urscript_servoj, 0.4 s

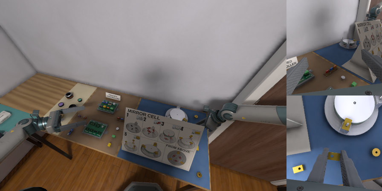R joints 78 60 -120 105 -107 34 -7, 530 -332 840, 17 28 -95, 85 -53 0, 28. L joints -9 55 -5 89 -39 61 -87, 502 377 972, 43 -89 -16, -86 -46 22, 128. Torso joints 845. Base. Camera 132 4 1569, 67 3 -74, 5 -100 0
servoj([1.3630, 1.0456, -2.0961, 1.8328, -1.8675, 0.6009, -0.1164]) # right
rq_move(199) # right
servoj([-0.1495, 0.9611, -0.0839, 1.5456, -0.6723, 1.0699, -1.5248]) # left
rq_move(0) # left
set_torso([0.845])
set_base([0.000, 0.000, 0.0000])

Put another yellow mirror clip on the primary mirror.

servoj([1.3466, 0.9194, -1.9702, 1.8603, -2.0835, 0.7685, 0.4976]) # right
rq_move(255) # right
set_base([0.000, 0.000, 0.0002])
